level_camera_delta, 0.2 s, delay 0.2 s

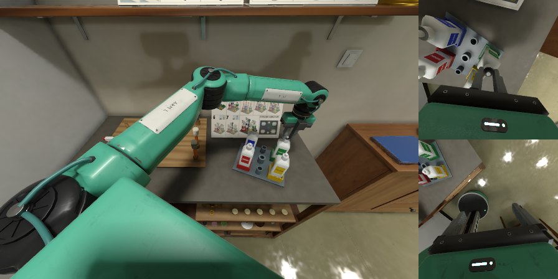R 512 194 88, 0 100 0, 87 0 -49, 110. L 358 450 454, 0 100 0, 100 0 -1, 23. Base. Head 29 46. Camera 1487, 0 72 70, 100 0 0

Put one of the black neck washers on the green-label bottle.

R500500500500500500500 L500500500500500500534 B500500500
